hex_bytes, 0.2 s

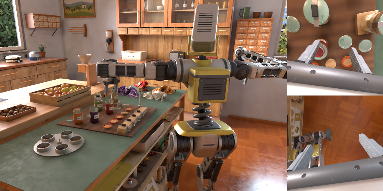R 639 327 1465, 0 100 0, 99 0 11, 110. L -229 408 1488, -13 99 11, 67 0 75, 72. Base. Camera 555, 0 28 96, 100 -1 0

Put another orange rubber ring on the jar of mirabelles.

80080080080080080000063998086B7BD915943576800800800
